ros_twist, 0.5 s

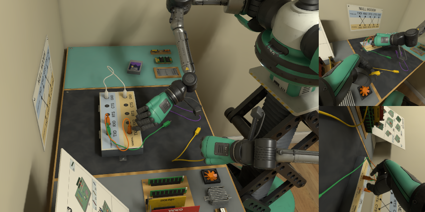R 564 -36 893, 66 -42 -62, 58 82 6, 14, tips 14 28 124, 15 69 126, 7 45 67, -10 41 59, -22 41 54. L 402 166 937, -32 -60 -73, -89 46 0, 0, tips 17 -36 124, 16 -57 125, 7 -45 63, -10 -43 55, -22 -42 51. Base. Camera 842 734 1629, -33 -71 -63, -93 37 7

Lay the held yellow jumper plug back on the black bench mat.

right_twist: {linear: {x: -0.083, y: -0.219, z: 0.107}, angular: {x: -0.07, y: -0.01, z: 0.43}}
right_gripper: {position: 0.014}
right_thumb: {thumb_x: 0.000, thumb_y: 0.000, thumb_z: 0.000}
right_index: {index_x: 0.000, index_y: -0.003, index_z: -0.001}
right_middle: {middle_x: -0.001, middle_y: -0.001, middle_z: 0.006}
right_ring: {ring_x: 0.000, ring_y: -0.003, ring_z: 0.007}
right_little: {little_x: 0.001, little_y: -0.001, little_z: 0.004}
left_twist: {linear: {x: 0.009, y: -0.175, z: -0.059}, angular: {x: -0.01, y: 0.00, z: -0.51}}
left_gripper: {position: 0.000}
left_thumb: {thumb_x: 0.000, thumb_y: -0.005, thumb_z: -0.002}
left_index: {index_x: 0.002, index_y: 0.006, index_z: -0.003}
left_middle: {middle_x: 0.000, middle_y: 0.000, middle_z: 0.000}
left_ring: {ring_x: 0.000, ring_y: 0.000, ring_z: 0.000}
left_little: {little_x: 0.000, little_y: 0.000, little_z: 0.000}
cmd_vel: {linear: {x: 0.000, y: 0.000}, angular: {z: 0.000}}
